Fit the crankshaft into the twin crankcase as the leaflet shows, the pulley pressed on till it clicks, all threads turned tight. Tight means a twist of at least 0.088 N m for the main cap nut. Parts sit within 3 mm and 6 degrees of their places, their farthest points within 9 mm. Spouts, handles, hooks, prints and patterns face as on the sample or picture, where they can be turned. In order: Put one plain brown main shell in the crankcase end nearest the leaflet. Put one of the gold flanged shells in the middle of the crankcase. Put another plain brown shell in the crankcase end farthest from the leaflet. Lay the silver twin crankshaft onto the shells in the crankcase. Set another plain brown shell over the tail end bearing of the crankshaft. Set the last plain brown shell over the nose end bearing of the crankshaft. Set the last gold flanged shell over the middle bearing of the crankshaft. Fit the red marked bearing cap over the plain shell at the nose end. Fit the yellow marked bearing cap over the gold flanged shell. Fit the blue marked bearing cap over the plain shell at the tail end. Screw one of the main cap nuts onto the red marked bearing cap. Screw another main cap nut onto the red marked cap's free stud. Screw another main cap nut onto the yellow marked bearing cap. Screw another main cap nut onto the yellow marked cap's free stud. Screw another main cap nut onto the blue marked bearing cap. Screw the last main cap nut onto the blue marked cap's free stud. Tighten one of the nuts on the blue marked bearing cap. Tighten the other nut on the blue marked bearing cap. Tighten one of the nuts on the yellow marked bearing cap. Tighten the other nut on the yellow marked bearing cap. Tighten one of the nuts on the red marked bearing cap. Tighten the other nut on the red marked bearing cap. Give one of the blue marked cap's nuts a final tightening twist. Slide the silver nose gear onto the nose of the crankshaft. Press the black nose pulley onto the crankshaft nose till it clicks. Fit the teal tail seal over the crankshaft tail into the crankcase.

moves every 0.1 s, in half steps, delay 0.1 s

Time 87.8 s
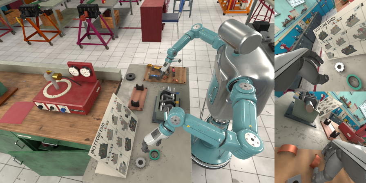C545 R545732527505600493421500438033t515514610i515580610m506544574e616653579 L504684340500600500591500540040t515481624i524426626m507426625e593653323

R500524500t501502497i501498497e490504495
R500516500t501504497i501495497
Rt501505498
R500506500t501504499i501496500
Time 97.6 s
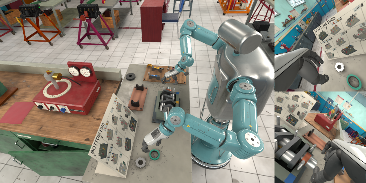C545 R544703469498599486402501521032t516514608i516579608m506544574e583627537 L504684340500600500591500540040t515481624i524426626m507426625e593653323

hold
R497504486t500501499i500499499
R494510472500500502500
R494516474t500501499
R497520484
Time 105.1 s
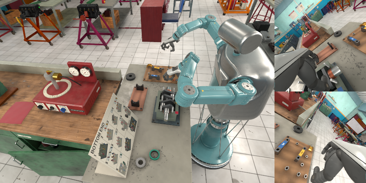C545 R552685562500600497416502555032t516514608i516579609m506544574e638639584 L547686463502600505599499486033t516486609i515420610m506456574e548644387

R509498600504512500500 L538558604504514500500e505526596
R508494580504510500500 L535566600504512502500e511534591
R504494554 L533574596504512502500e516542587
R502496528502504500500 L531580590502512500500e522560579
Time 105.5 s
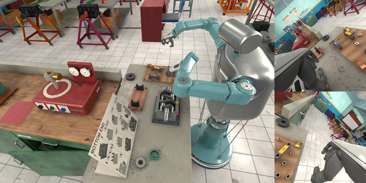C545 R554685582500600499421501562032t516514608i516579609m506544574e645644585 L555699485503600506597499476033t516486609i515420610m506456574e549650409

R501496510 L528584584502512500500e527582568
L528588578504512502500e536604558
L525588570504510502500e542606547
L518572553502508500500e539582533
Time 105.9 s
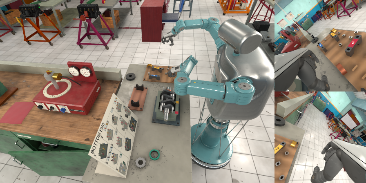C545 R555684586500600500423500563032t516514608i516579609m506544574e645644586 L562716504503600507595499467033t516486609i515420610m506456574e555666424

L511550535e530556520
L503524516502502502500e517530509
L500508504
hold
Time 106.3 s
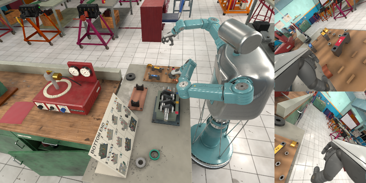C545 R555684586500600500423500563032t516514608i516579609m506544574e645644586 L565727512503600508593500464033t516486609i515420610m506456574e562679430

hold
hold
L500514500
L500526500500498500500e508524499
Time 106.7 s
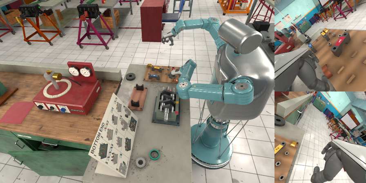C545 R555684586500600500423500563032t516514608i516579609m506544574e645644586 L564728512503600508593500464033t516486609i515420610m506456574e562679430

L500530500e512534497
L500528500e512532497
L500526500e512526495
L500524498t501498497i501503497e512522495
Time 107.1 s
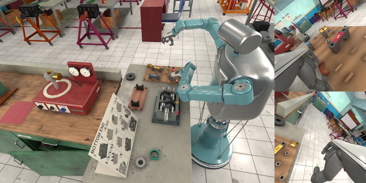C545 R555684586500600500423500563032t516514608i516579609m506544574e645644586 L564734512503600508593500464033t516486609i515420610m506456574e564685429

L500514500t501496497i501505497e508514497
L500510500t501495498i501505498
Lt500495499i500504499
Lt501495500i501505500
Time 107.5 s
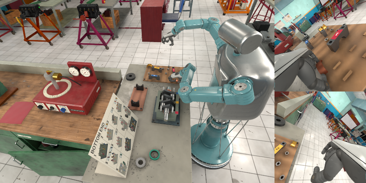C545 R555684586500600500423500563032t516514608i516579609m506544574e645644586 L565736512503600508593500464028t516483607i516424608m506456574e565688429

Lt501498500i500501500
Li500502500m500500499
Lt501496500i501504499m500500497
Lt501494499i501505498
Lm500500497
Lt501494499i501506498m500500497
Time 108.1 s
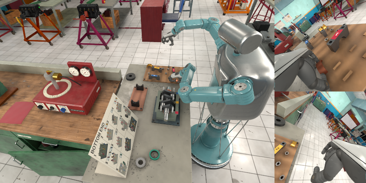C545 R555684586500600500423500563032t516514608i516579609m506544574e645644586 L565736512503600508593500464026t516482606i517425607m506456572e565688429

Lm500500497
Lm500500497
L500502500
L500492500m500500497
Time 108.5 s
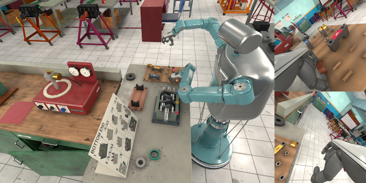C545 R555684586500600500423500563032t516514608i516579609m506544574e645644586 L565736512503600508593500464026t516481606i517425607m506456568e565688429

L500478500
L500458500m500500497
R500500500 L500440500
L498420500m500499498e481448509
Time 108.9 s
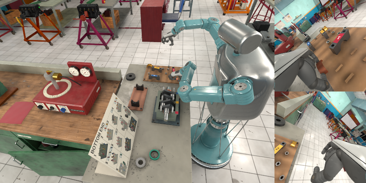C545 R555684586500600500423500563032t516514608i516579609m506544574e645644586 L565732512503600508593500464026t517481607i517425607m506456566e564686429

L500404500e471414512
L500396500e471392512
L500400500e478386508
L500420500e488406505
